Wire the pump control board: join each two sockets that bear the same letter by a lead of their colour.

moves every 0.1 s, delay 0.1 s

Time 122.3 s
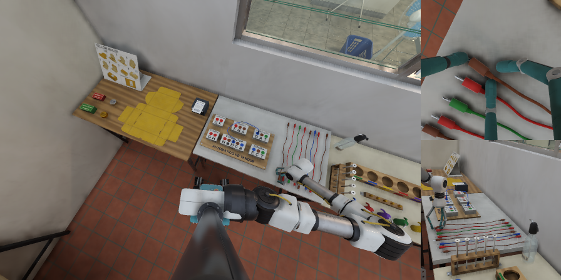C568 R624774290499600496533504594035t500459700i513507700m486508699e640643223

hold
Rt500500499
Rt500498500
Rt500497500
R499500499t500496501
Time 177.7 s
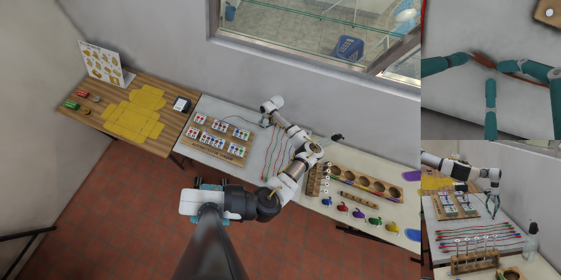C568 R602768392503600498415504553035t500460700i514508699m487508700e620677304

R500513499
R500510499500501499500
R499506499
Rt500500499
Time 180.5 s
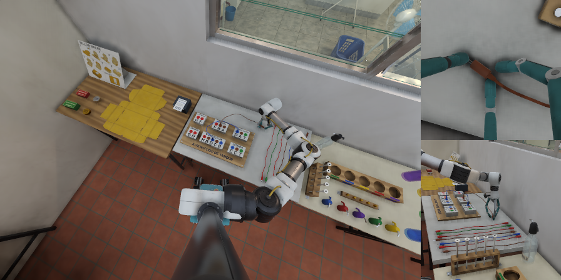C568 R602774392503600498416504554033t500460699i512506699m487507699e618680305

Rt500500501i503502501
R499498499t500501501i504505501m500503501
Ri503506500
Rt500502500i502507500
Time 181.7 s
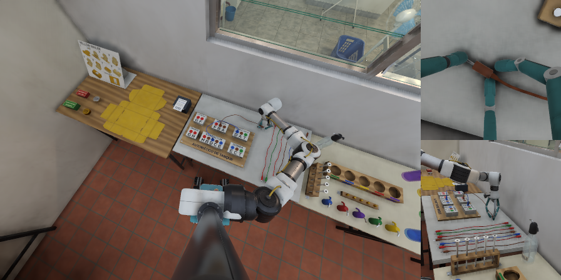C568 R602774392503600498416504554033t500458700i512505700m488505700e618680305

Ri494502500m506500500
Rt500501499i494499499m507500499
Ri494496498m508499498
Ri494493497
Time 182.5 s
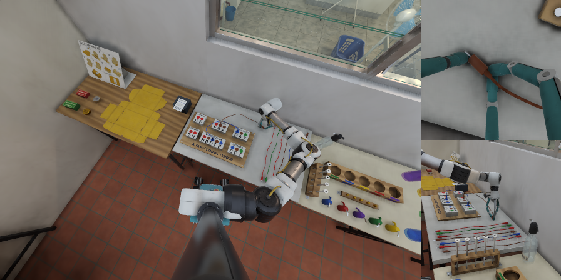C568 R602774392504600498416504554021t500459699i504499698m496505699e618680305

Ri500503501
hold
Ri499502500
hold
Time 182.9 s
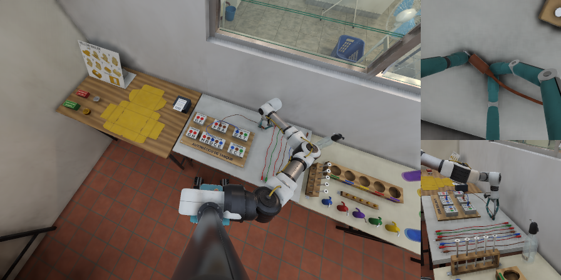C568 R602774392504600498416504554023t500459699i506501699m497506699e618680305

hold
R499498499498500496500
R499498499494500491500
R499498499491500485500
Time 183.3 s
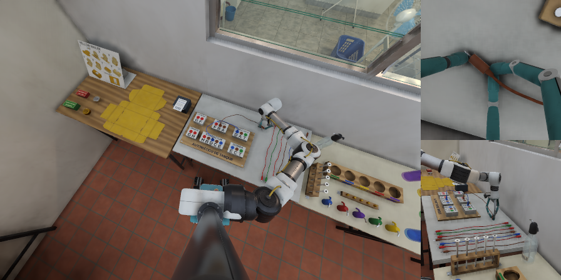C568 R602774392504600497416505554023t500459699i506502699m497506699e618680305

R500497499489500482500
R500497498488500481500
R500498498488500481500
R499498498490500485500
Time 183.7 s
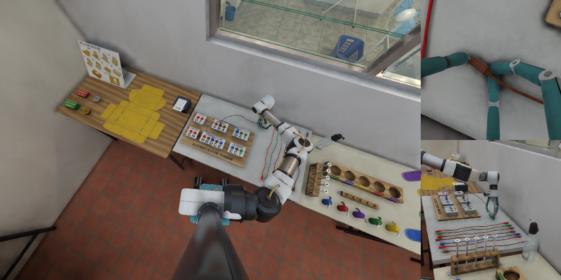C568 R604774391522597486418526552023t500459699i507502699m497506699e610681313

R499497499494500490500
hold
hold
hold
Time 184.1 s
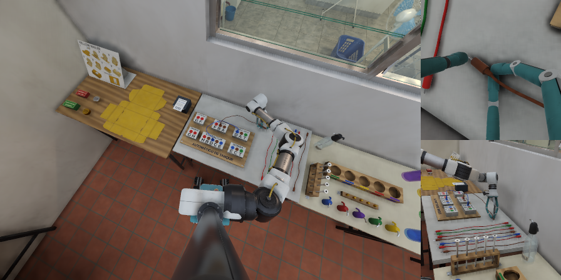C569 R605774390534591478423541549023t500459699i506503699m498506699e603682319

R499498499
hold
hold
hold
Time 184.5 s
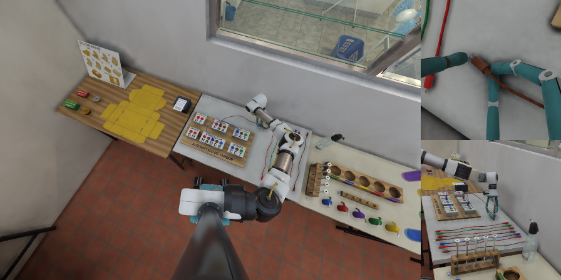C569 R605774390535591478423541549023t500459699i507503700m497506699e602682319

Rt500502501m499498500
Rm498498501
Rt500502501m498498500
Rt500504501
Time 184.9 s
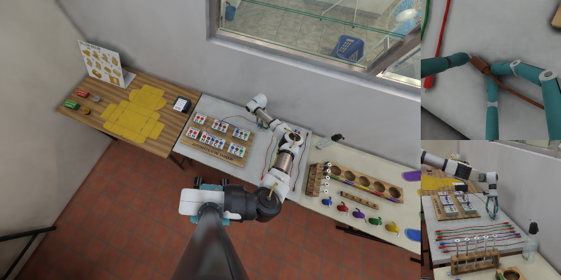C569 R605774390535591478423541549022t500461700i507503700m495504700e602682319

Rt500504501
Rt500505500
Rt500505500
Rt500506500
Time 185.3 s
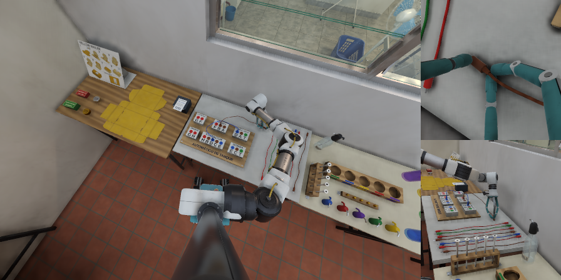C569 R605774390534591478423541549019t500466701i506503699m495504699e602682319

Rt500505500
Rt500505500
Rt500505500
Rt500505500
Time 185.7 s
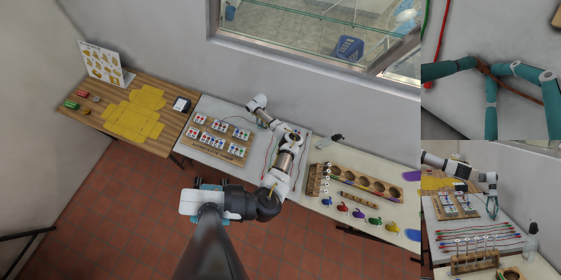C569 R605774390535591478423541549014t500472701i506503699m495504699e602682319

Rt500506499m500499500
Rm500498500
Rm501497500
Ri499499500m501496500
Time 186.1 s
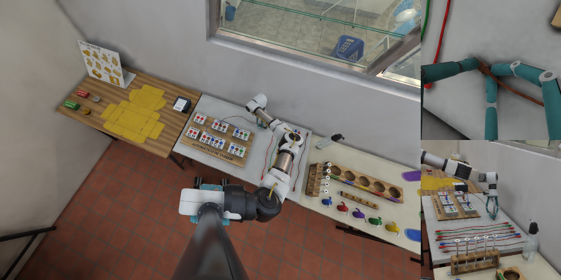C569 R605773390535591478423541549013t500476701i506504700m494504700e602682319

R499498499500500499500m503495499
R498498499498500497500i498498500m504495498e491499507
R498498500497500495500m503497498
R497499500496500494500i498498499m503498498
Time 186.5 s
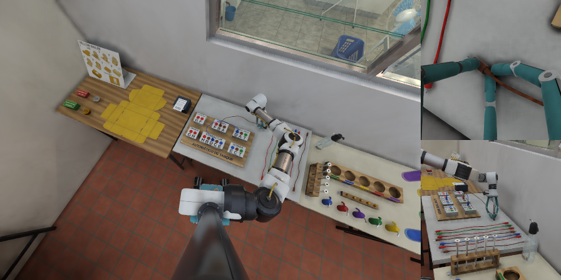C568 R605773390536591478423542549012t500476701i506503700m494502700e602681320

R498499500496500494500
R497498500497500494500
R498498500497500494500
R497498500497500494500
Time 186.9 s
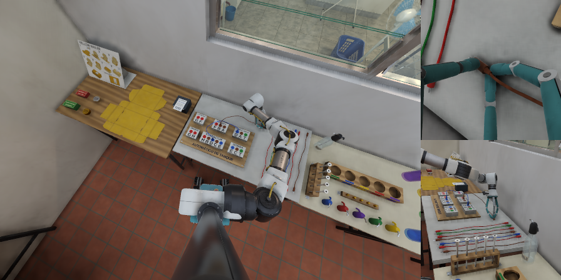C569 R605773390541587473426549547010t500477701i505502700m495502699e597682323

R498499499496500494500
R498499499496500494500i500502500m499502501
R498499499496500494500t500503500i500503500m498504502
R497498500496500494500m497504502
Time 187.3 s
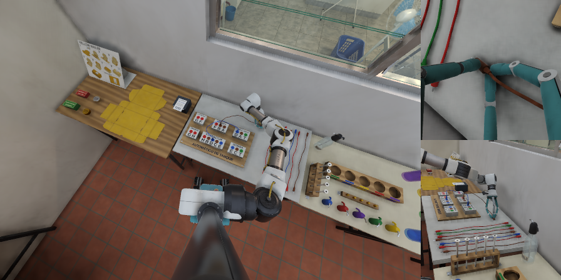C569 R605773390547583470430556544009t500478700i505503700m495502699e591683326

R498498499496500493500t500503499i500500499m499501500
R498498499496500493500i500498500m501498499
R497499499496500493500t500501500
R498499499496500494500
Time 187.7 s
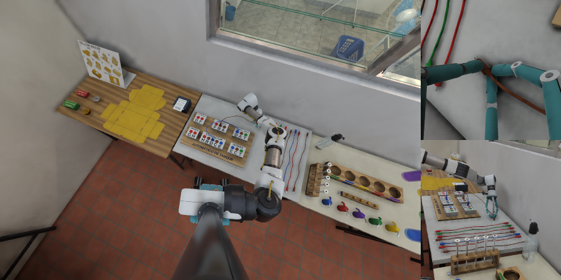C569 R605773390553578466434563542010t500482700i506504699m493505700e584684329

R498498499497500495500m502498499
R498498499m502497499
Rm503497498
hold
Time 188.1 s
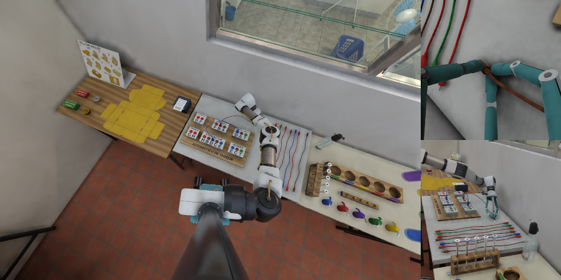C569 R605773390557573463438568539008t500481700i506503700m494503700e578686331

Rt500502500
Rt500503499
Rt500505500m501499500
Rt500505499m501500500
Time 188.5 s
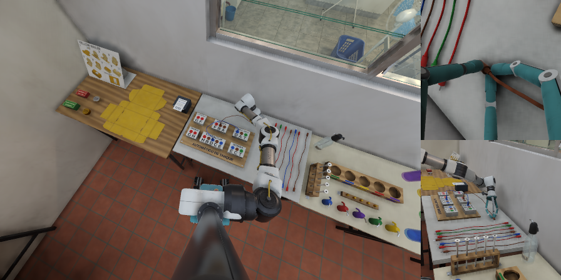C569 R605773390557573463438568539008t500482700i506503700m495503699e577686331

Rt500505500m500500501
Rt500507499i499499499
Rt500507498i499498498m500497500
Rt500508497i498497498m501495498
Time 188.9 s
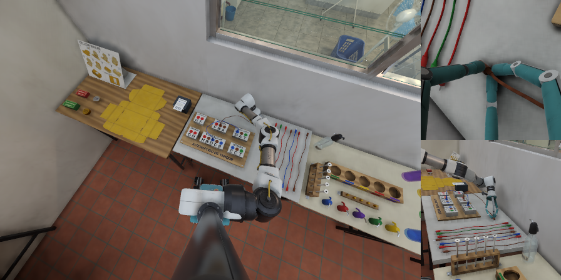C569 R605773390557573463438568539008t500485701i506505700m494505700e577686331

hold
hold
hold
hold
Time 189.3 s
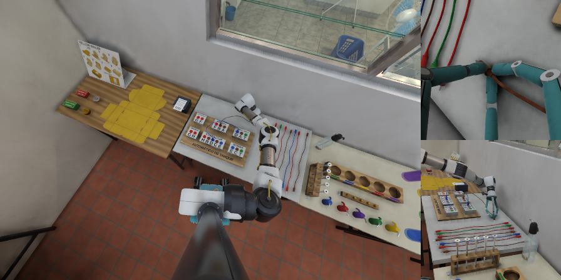C569 R605773390557573463438568539007t500487700i507504699m493505700e577686331

R499489498
R499478498
R499461498
R499451498
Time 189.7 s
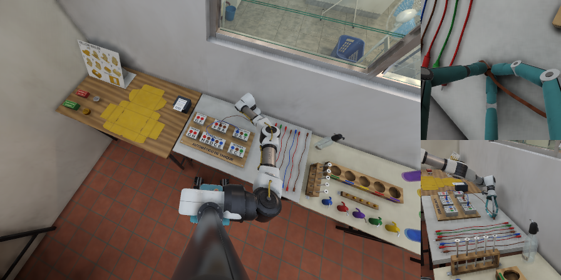C569 R605771390557573463438568539007t500488699i506504699m492505700e579685330

R499458498
R499475498
hold
hold
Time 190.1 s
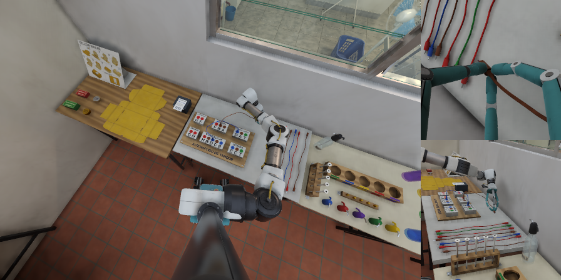C569 R605759390557573464438568539007t500488699i506504699m492505700e586679330

hold
hold
hold
hold
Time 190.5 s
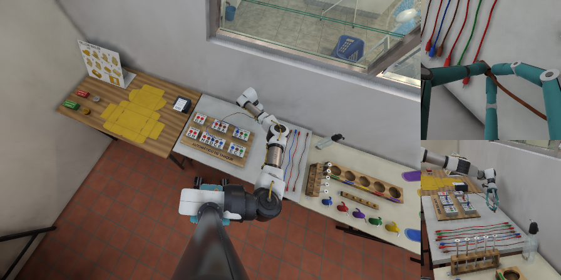C569 R605758390557573463438568539007t500488699i506504699m492505700e586679330

hold
hold
R496484498503501506500e515488496
R492469498507503512500e532472490
R490453497512507519500e547461484
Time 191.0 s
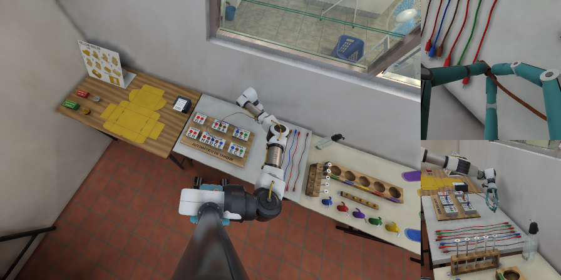C569 R605758389556574463437567540007t500488699i506504699m492505700e587678329

R488446495514510523500e551460477
R486440495516513524500e550456474
R482437495516515523500e545462471
R474436492515517520500e538469471
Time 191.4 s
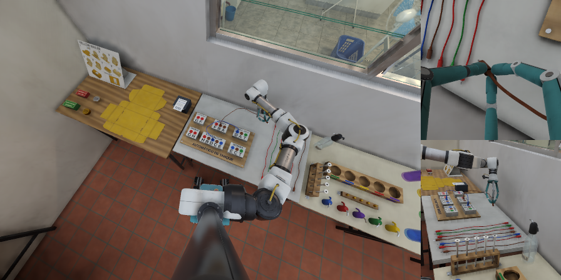C569 R600743390535589472429545554007t500488699i506504699m492505700e604665323

R466439489513518517500e530478474
R456447486511518514500e522483480
R448456483510518511500e518488482
R441468479510518510500e515494485
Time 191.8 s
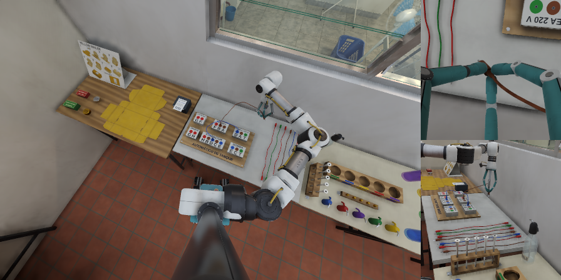C568 R588725388511598483435520573007t500488699i506504699m492505700e615656314

R437478476509518509500e513499486
R435488474510517508500e512504486
R434493473510517508500e510506488
R433498472510518507500e507507492
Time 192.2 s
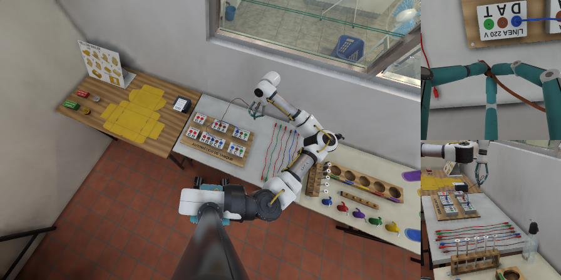C568 R568716382498600494449505586007t500488699i506504699m492505700e619654310

R433499472511518507500e504507495
R432499472511518506500
R432498473511518506500
R430499475512518506500
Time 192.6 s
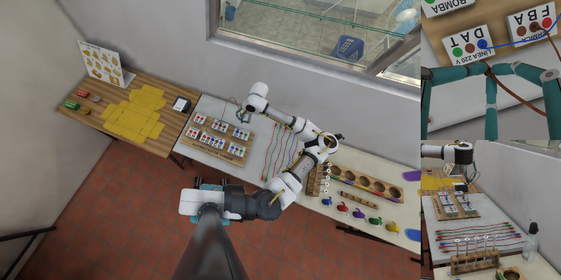C568 R546716374492599507468490594007t500488699i506503699m492505700e620655308

R430500478512518505500
R429500481512517504500
R428499483512517503500e463508534
R428500483512517503500
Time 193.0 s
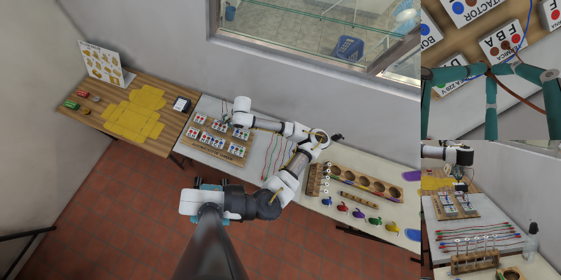C568 R524716368490597523488476596007t500488699i506503699m492505700e614659315

R428501481512516502500
R429505478511515502500
R432511475510514501500
R441525476508510501500
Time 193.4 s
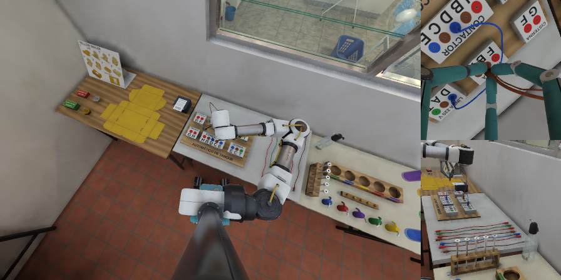C568 R501717363493593537506464593007t500488699i506503699m492505700e595661329

R454539477505506501500e452528515
R474552480e474533503
R491560483e494536494
R506562491e509536487
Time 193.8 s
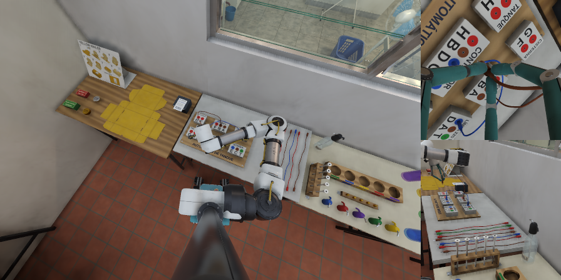C568 R486728356496590544515457589007t500488699i506503699m492505700e579670336

R515557500e519531484
R521541511e524519484
R521525518e525508487
R516511516
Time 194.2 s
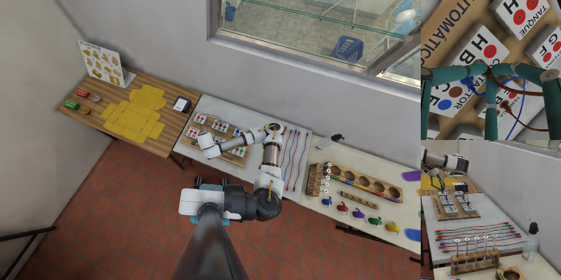C568 R489747355496590544515457589007t500488699i506503699m492505700e582680332

hold
hold
hold
hold
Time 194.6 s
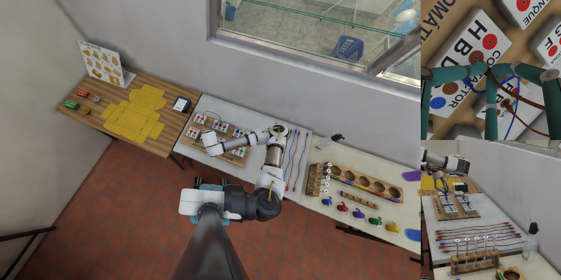C568 R493750359496590544515457589006t500488699i506503699m492505700e587680330

hold
R499498499
hold
R499498499500500499500
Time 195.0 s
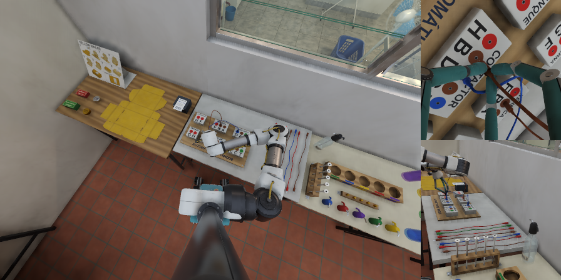C568 R493750359496590544515457589006t500488699i506503699m492505700e587680330

hold
hold
hold
hold
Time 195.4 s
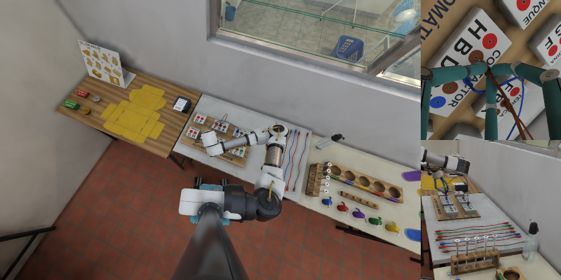C568 R493750359496590544514457589006t500488699i506503699m492505700e586680330

R499500499
R499502499
R499504499
R500504499
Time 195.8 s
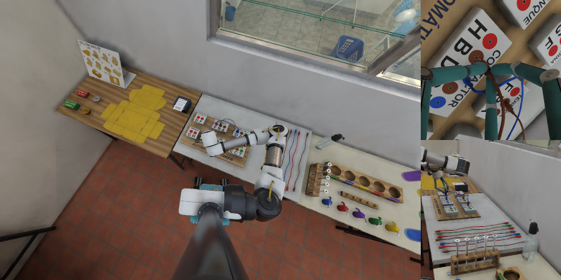C568 R493750359496590544514457589006t500488699i506503699m492505700e586680330

R500505499
R500505500
R500505500
R500504501
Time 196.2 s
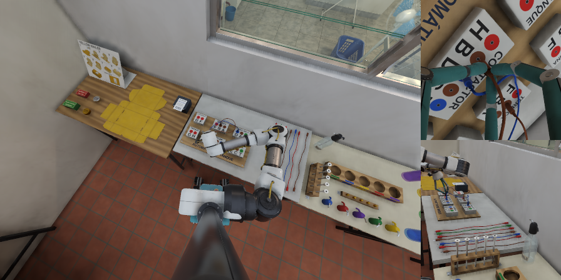C568 R493752359496590543514457589006t500488699i506503699m492505700e586681330

R500503500
R500502500
R500503500
R499503499
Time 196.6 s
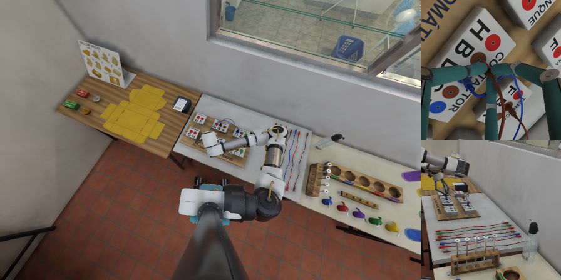C568 R493754360496590544514457589006t500488699i506503699m492505700e587682329

R499502499t500502500i499500500m502497499
Rt500502501i499500501m504495499
Ri497499501m504493499
Rt500503500m503491498
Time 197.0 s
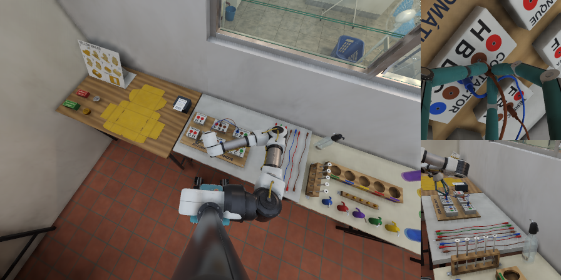C568 R493754360496590544514457589007t500488700i507504700m493507700e587682329

Ri496498499m504491497
Rt500504498i496497498
hold
R499500500496500500500
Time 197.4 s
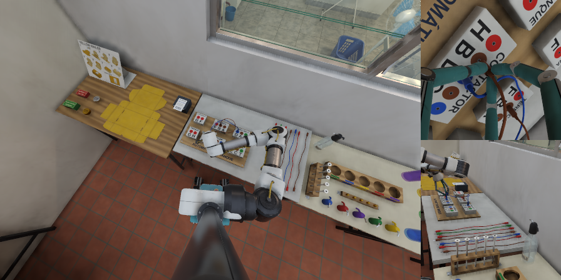C568 R493754360496590544514457589006t500488700i506504700m492506700e587682329

R499498501490500499500
R499497502485500499500
R499496503483500498500e497484506
R499496503482499498500
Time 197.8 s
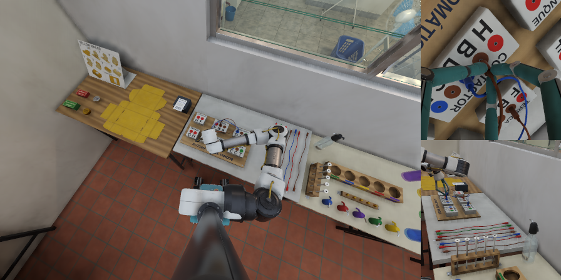C568 R494754360497593536514465592006t500488700i506503700m492505700e586680330

R499496503482499498500
R498497503483499498500
R498497503484499499500
R499498503486500499500
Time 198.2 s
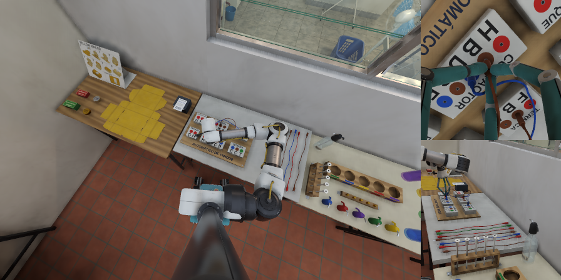C568 R494754360499599517513483598005t500488700i505503700m492504700e584676332

R499498502488500499500
R499498501491500499500
Rt500501500i501501500
Ri501502500
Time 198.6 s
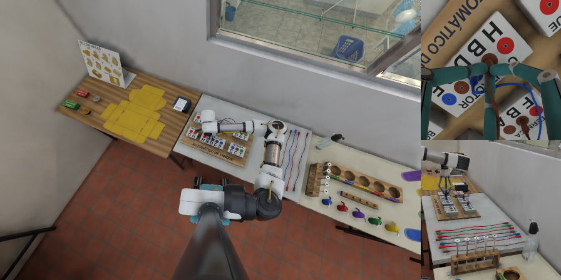C568 R494754360500600502512498599004t500489699i505502700m492503700e581675334

Rt500502500i502503500
Rt500503500m504495498
Rt500505499i500501500m503494498
Rt500506498i499499500
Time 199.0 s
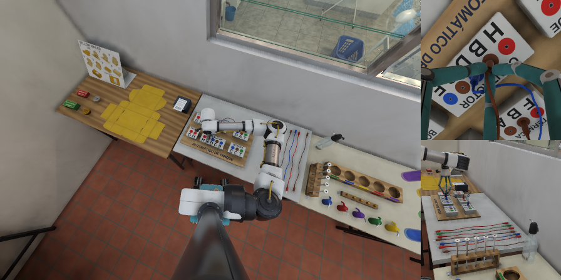C568 R494754360501600500512499599006t500488700i507505700m493502699e581674334

hold
R499500499
hold
hold
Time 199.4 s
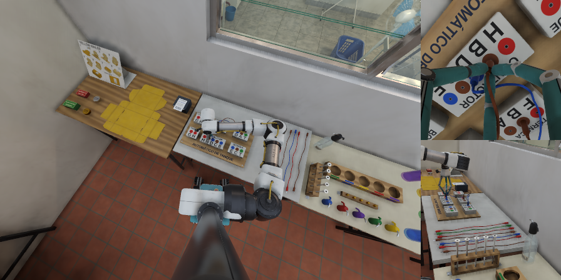C568 R494754360501600501512499599004t500489700i506504700m493502700e581674334

Rt500506499i499498500
Ri499497500
Ri499496500
Rt500508498i499496499
Rt500508497i499496498
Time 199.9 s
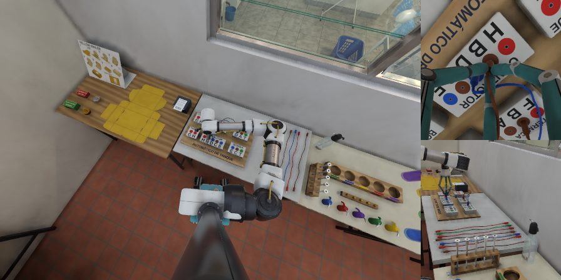C568 R494754360501600501512499599004t500489700i506503700m493502700e581674334

hold
hold
hold
hold
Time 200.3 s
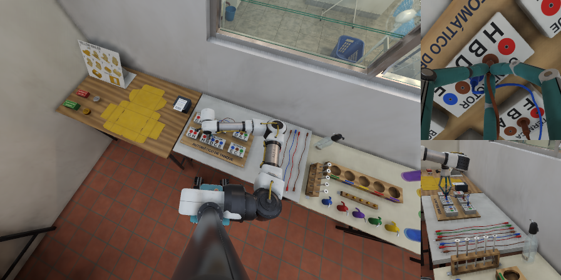C568 R494754360501600501512499599003t500490700i506502699m492503700e581674334

Rt500506499i499503501
hold
Rt500507498i497504501
Rt500508497m503494498
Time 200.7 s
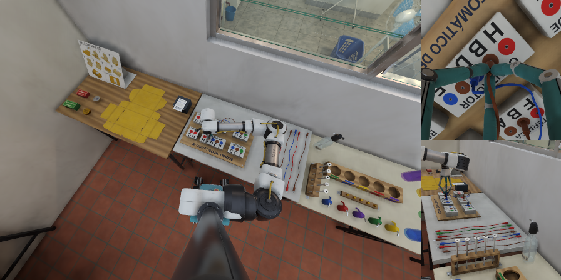C568 R494754360501600501512499599004t500491700i506504700m492503700e581674334

Rt500508497i498501500
Rt500508497i499498500m504494498
hold
hold
